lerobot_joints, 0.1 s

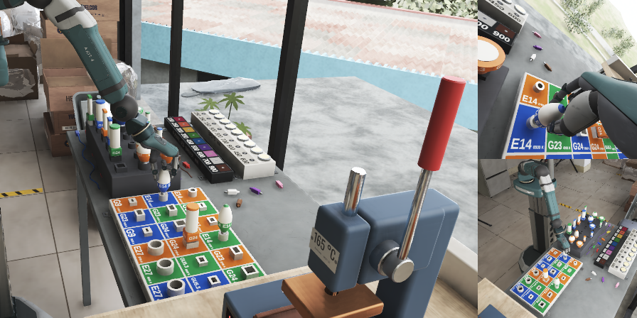R joints -64 69 83 -9 0, 333 588 115, 1 1 -100, 44 90 1, 14, tips 6 25 125, 23 65 126, 7 45 69. Torso joints 937. Base. Camera 1548 176 787, -80 43 -42, 43 90 10
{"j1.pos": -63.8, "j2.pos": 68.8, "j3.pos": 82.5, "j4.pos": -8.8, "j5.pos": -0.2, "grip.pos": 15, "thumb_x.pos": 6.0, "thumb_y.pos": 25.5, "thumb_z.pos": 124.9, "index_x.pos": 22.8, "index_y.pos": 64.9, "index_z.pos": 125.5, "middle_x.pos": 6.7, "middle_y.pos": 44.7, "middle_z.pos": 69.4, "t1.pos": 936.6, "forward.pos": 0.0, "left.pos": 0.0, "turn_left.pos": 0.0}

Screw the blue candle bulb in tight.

{"j1.pos": -63.8, "j2.pos": 68.8, "j3.pos": 82.6, "j4.pos": -8.8, "j5.pos": -0.2, "grip.pos": 2, "thumb_x.pos": 19.0, "thumb_y.pos": 38.4, "thumb_z.pos": 120.8, "index_x.pos": 16.8, "index_y.pos": 52.9, "index_z.pos": 121.5, "middle_x.pos": 6.7, "middle_y.pos": 44.6, "middle_z.pos": 68.6, "t1.pos": 936.6, "forward.pos": 0.0, "left.pos": 0.0, "turn_left.pos": 0.0}
